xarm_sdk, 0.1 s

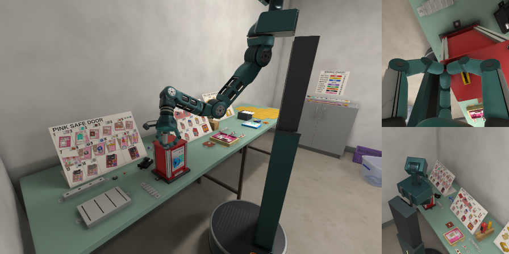R 361 425 188, 0 -1 -100, 43 -90 1, 7, tips 0 -12 135, 10 6 135, -10 6 135. Base. Camera -67 1010 559, 44 -83 -35, -88 -47 1
arm.set_servo_cartesian([360.5, 424.5, 187.6, 179.6, 0.1, 25.3])
arm.set_gripper_position(42)
arm.move_thumb(0.0, -12.3, 134.9)
arm.move_index(10.1, 5.9, 134.8)
arm.move_middle(-10.3, 5.9, 134.8)
base.move(0.0, 0.0, 0.0)

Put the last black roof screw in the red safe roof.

arm.set_servo_cartesian([361.2, 423.9, 194.5, 179.6, 0.0, 25.3])
arm.set_gripper_position(86)
arm.move_thumb(0.0, -16.3, 135.9)
arm.move_index(14.1, 7.8, 135.8)
arm.move_middle(-14.3, 7.9, 135.8)
